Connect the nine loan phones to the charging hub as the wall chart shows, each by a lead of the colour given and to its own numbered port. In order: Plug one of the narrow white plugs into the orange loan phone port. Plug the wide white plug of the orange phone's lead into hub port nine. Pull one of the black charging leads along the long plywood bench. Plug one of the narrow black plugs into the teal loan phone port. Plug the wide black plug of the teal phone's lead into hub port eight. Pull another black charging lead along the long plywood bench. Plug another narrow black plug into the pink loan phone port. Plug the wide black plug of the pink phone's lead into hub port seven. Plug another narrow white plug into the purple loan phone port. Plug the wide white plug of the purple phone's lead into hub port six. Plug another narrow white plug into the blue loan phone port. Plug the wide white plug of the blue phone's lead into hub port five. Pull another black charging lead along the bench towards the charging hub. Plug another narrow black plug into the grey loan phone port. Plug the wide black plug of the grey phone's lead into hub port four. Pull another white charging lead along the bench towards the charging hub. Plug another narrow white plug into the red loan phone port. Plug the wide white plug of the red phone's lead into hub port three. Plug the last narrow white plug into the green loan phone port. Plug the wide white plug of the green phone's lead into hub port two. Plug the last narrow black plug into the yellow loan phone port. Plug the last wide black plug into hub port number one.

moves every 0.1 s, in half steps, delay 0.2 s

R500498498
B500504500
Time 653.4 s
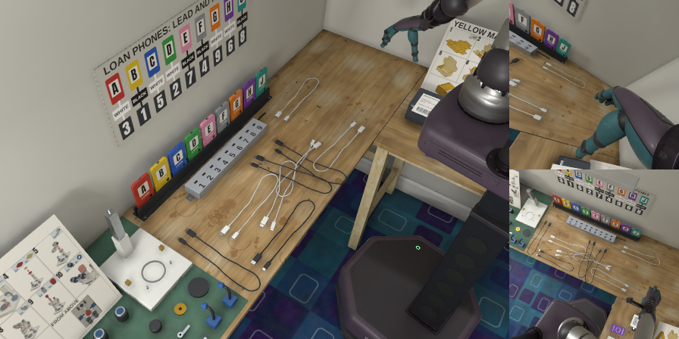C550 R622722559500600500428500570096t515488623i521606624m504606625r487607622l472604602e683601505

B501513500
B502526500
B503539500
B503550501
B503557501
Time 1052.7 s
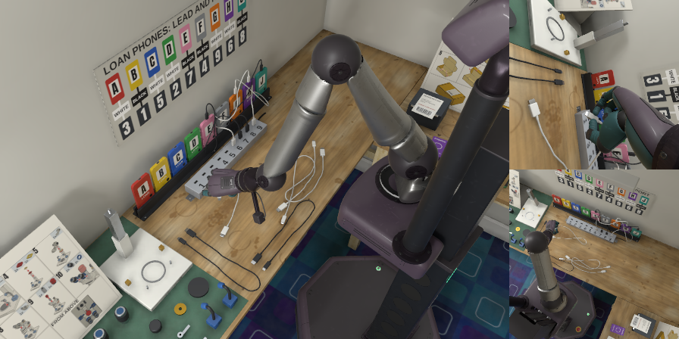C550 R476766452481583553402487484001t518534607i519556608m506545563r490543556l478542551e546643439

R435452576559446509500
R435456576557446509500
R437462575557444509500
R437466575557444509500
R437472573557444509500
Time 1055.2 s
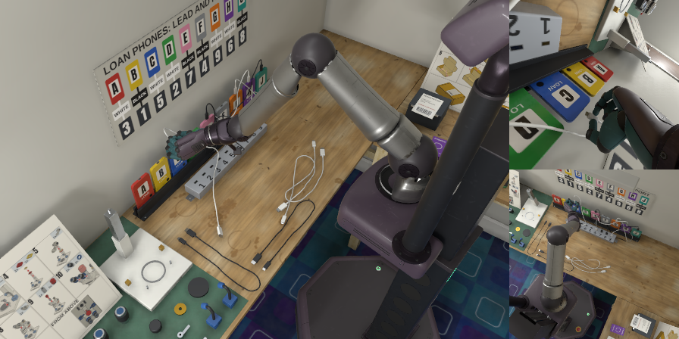C550 R441752488422520559447526420001t518534607i519556608m506545563r490543556l478542551e538656461

R500506502
R502510500
R502510500
R502510500
R502508502
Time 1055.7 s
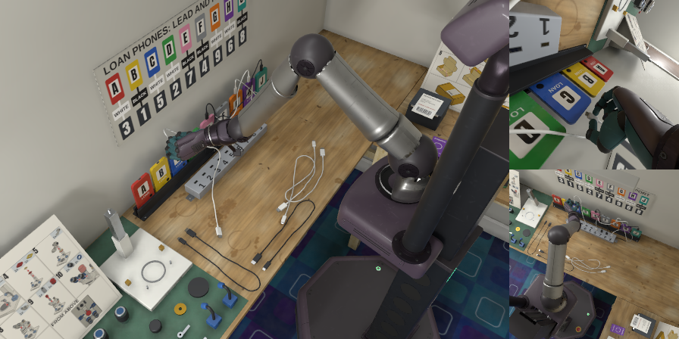C550 R440754488421521558446523419001t518534607i519556608m506545563r490543556l478542551e537658462

hold
hold
hold
hold
hold
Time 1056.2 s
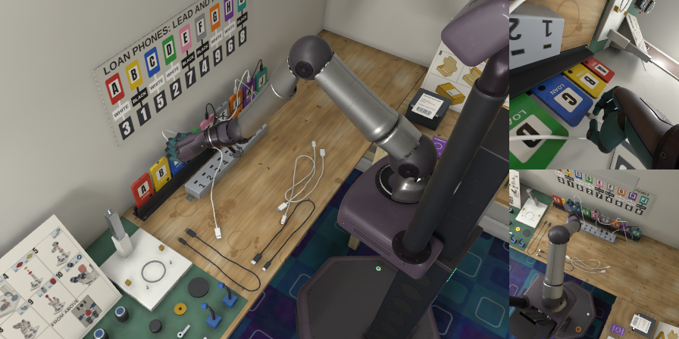C550 R440755488421521558446523419001t517534606i519556608m506545563r490543556l478542551e536659462

hold
hold
R508500498503496516500
R512500500504494532500
R512502500500496541500
R513502502494500542500
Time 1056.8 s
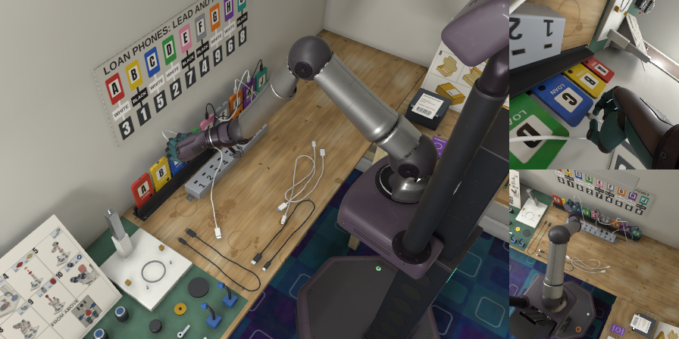C550 R440755488420517557446522419001t516534606i519556608m506545563r490543556l478542551e536659463

R511504504487504537500
R511504506482506534500
R509506506475498529500
R511506506472488526500
R509508506474480521500t504518490i504482486
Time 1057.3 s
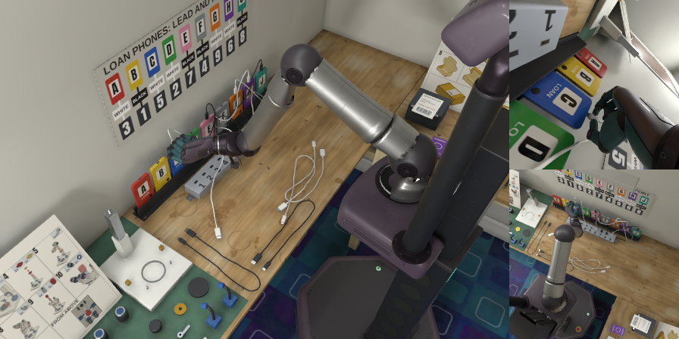C550 R442754489418500558442502418001t516534606i519557608m506545563r490543556l478542551e532668469

R509508506479478516500
R507508503488488510500
R504510501499502504500
R504510497512516498500
R501508496519522492500
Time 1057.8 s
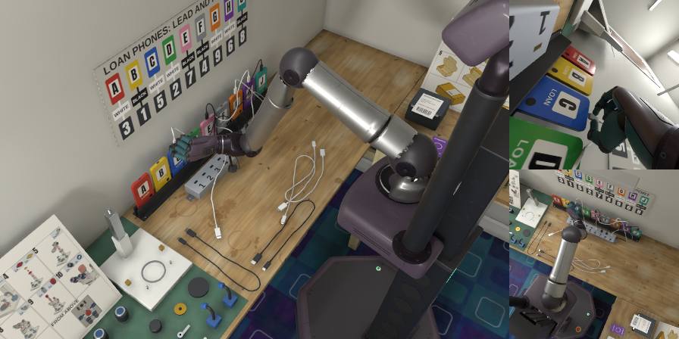C550 R442755489413497549452483414001t515534606i519557608m506545563r490543556l478542551e532676476

R504508497515512491500
R504506499507498493500
R504506501499492496500
hold
hold
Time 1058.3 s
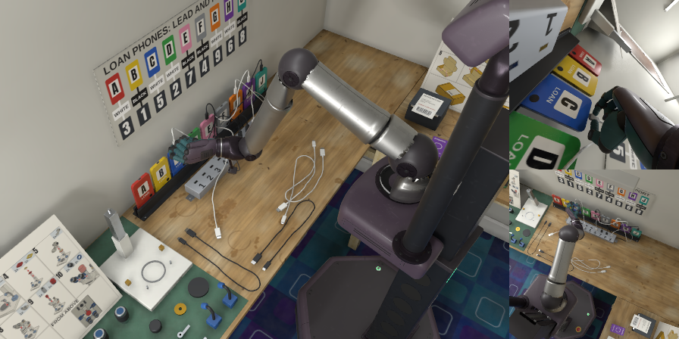C550 R442755489416496555446491416001t514535606i519557608m506545563r490543556l478542551e531674473

hold
hold
R502502500t504509496i502490494
R502498498500500500500t500501500i500499500
R501498496t500498500i500502500
R500494498500500500500t500495501i499504500
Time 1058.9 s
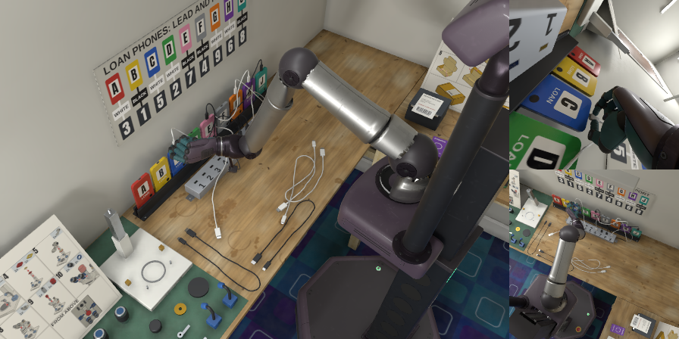C550 R442755489415497553448491415001t514534606i519557608m506545563r490543556l478542551e532674473

R498482502495502487500t501493501i499508499m500499503r500499502l500499501
R495470507488504472500t502494500m500500506r500498504l501498505
R495464507482506459500t502500499i499504499m500500506r500499503l500499503
R495466507481508455500t502502499m500500506r500499506l501499505
R499476504485506466500i500499500m500499505l501499504
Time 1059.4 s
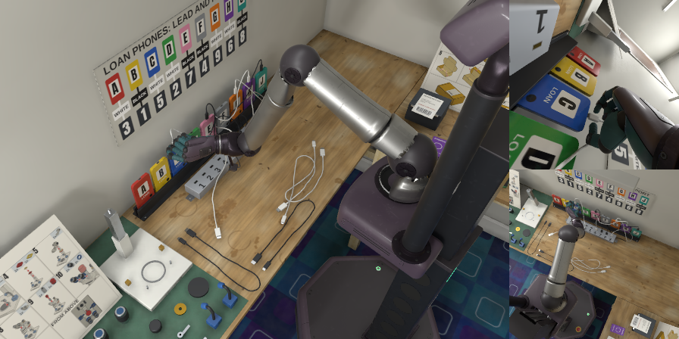C550 R441754489416503554446492416011t515527607i518564608m506544566r490542558l478541553e533670472

Rt501501500r500499505l501499504
Rm500500502r500500502
Rm500500502r500500502l500500501
Rl500500501
Rm500500501
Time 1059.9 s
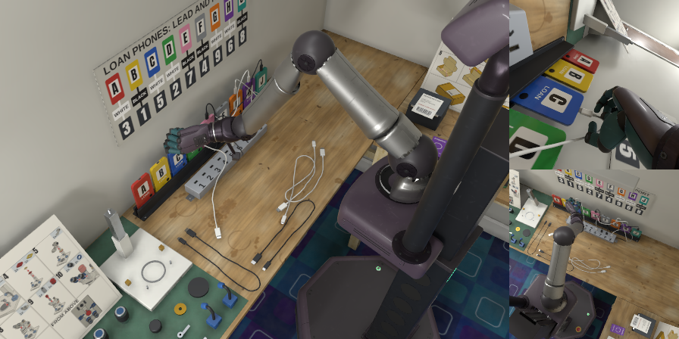C550 R441750490421525555442496418009t517529607i518564608m506543573r490540565l479539559e539659468

R502498500498500500500t500505500i500495500
R502496500494500503500
R502496498493500505500i500495500
R502496500491500508500i501495500
R502498500491500508500t500501500i500495500
R502498502489500508500t501497500i501495500
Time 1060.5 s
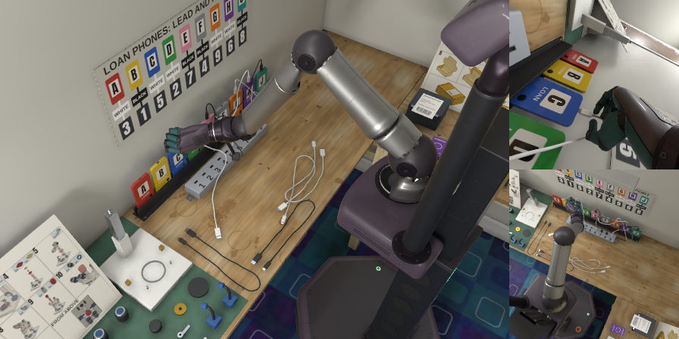C550 R441750490420526555442494419002t517534607i518560608m506543574r490540566l479539560e539659468

R505500503489500508500i501495500
R507500505489500506500t500500499i500499499
R509502506493500505500t500504498i500498498m500500499r500500499l500500499
R507504505t500505500i501495499m500501500r500499500l501500500
R507508503t500504501i501496500r500500501
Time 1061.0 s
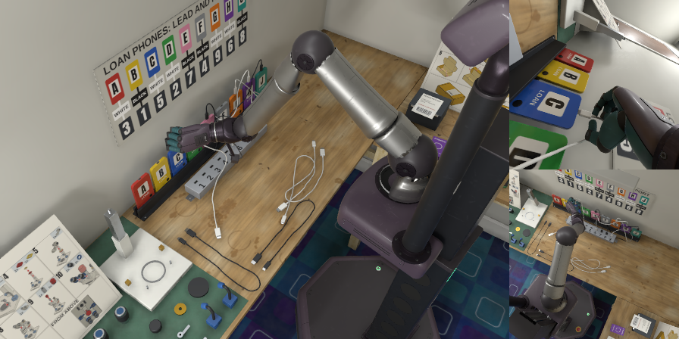C550 R441750490419525553443485419001t518533606i519553608m506543574r490540566l479539560e539661471

R505510503t500499501i500496500m500500501r500500501
R504512501t500500499i500499499
R502514500t501503498i501496497m500500499r500500499l500500499
R502518498t501506497i501494496m500500497r500500497l500500497
R504520499t501507498i501492496
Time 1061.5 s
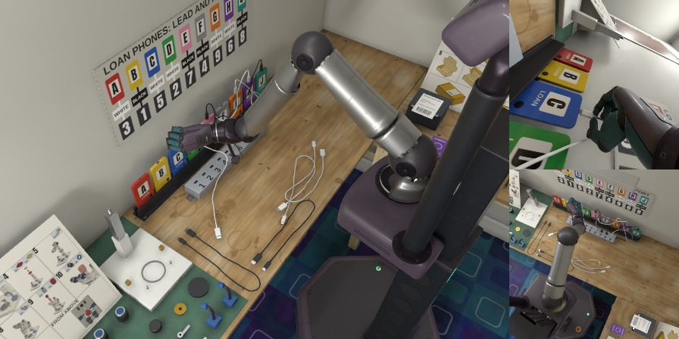C550 R441751490418525552443483420000t517536606i519552608m506544575r490540566l479539560e538662472

R506520501m500500497r500500497
R507520503m500500497r500500497l501500498
R507514503m500500497l501500498
R506502501m500500497r500500497l500500498
R506498501t502504498m500500497r500500497l500500498
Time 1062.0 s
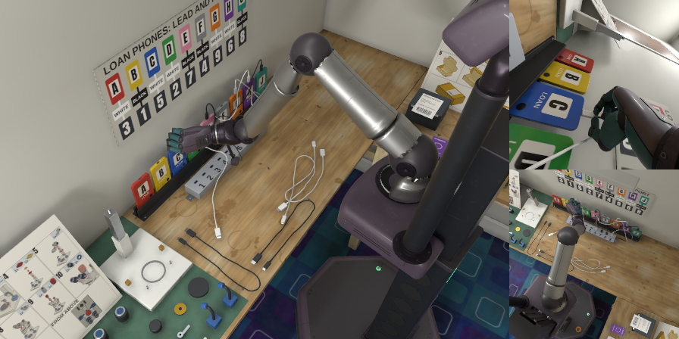C550 R441752490418525552443483420000t516539605i519552608m506544570r490540562l479539556e538664472

Rm500500497l500500498
Rm500500497r500501497l500501498
Ri502493496m500500497l500501498
Rt501505498
Rm500501498r500501499l500501499
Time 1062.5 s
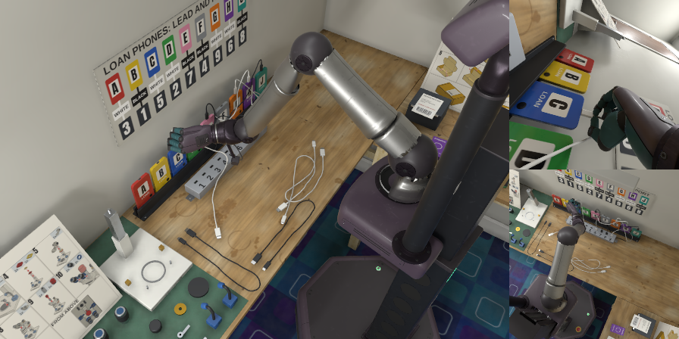C550 R441752490419525552443483420000t517539605i519550608m507544566r490540558l479540553e538663472

hold
Rt501502499i501498497m500500502r500500501l500500501
R504498499t501496500i500506499m500497504r500499504l501499505
Rt500492502i498512500m500499509r500499508l500499504
Rt500491503i498512501m500500509l500499503
R504496499t500494501i498509501l500498503
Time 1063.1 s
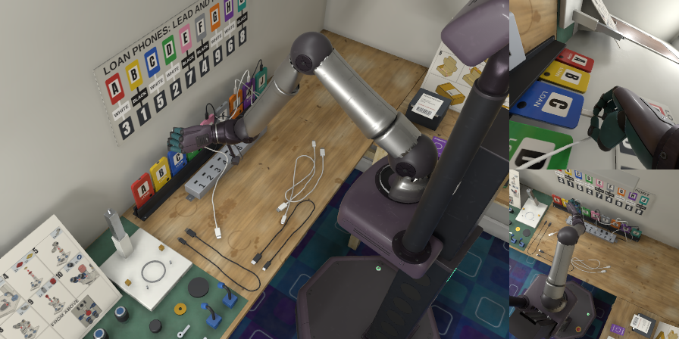C550 R441752491419525552443483420000t517538605i520553607m507543566r491540560l479540554e538663472

R504494499t500498500i499503500r500500502
Ri500499500l501499502
Ri500499500
Ri500499500l500501501
hold
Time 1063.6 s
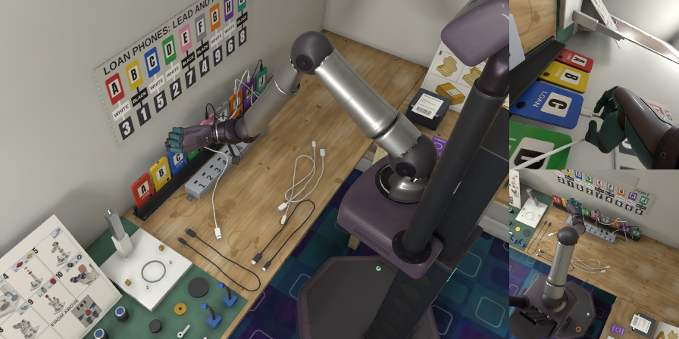C550 R441751490419525552443483420006t517531607i518563608m507544574r491540566l479538558e538662472

hold
R520492488498500502500t500495500i499505500l500500501
R539486472494500501500
R560488452480496492500
R572494439465492478500
R571506433452486464500
R564516433444482454500
